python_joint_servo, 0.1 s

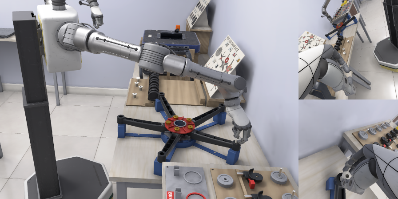R joints 65 71 -87 39 -96 60 -100, 658 -711 918, 9 15 -99, 2 -99 -15, 18, tips 16 33 134, 26 66 135, 6 69 135, -11 47 60. L joints 79 119 -89 103 145 -77 -90, 365 579 1093, 0 0 -100, -17 99 0, 4, tips 17 -36 122, 19 -66 124, 7 -47 80, -11 -43 71. Torso joints 762. Base. Camera -117 -1516 1620, 36 81 -46, 92 -38 4
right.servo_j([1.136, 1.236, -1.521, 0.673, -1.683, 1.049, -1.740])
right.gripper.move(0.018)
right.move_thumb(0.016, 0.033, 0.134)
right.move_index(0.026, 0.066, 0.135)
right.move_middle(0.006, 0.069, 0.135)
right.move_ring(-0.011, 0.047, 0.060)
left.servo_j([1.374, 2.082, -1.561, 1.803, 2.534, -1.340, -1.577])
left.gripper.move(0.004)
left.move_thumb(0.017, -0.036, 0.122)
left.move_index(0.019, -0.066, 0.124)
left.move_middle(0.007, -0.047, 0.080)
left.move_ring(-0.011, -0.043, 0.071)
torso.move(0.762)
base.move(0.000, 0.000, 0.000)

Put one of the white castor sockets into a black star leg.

right.servo_j([1.133, 1.233, -1.521, 0.668, -1.682, 1.046, -1.743])
right.gripper.move(0.003)
right.move_thumb(0.015, 0.056, 0.126)
right.move_index(0.023, 0.056, 0.131)
right.move_middle(0.006, 0.056, 0.129)
left.move_index(0.018, -0.065, 0.124)
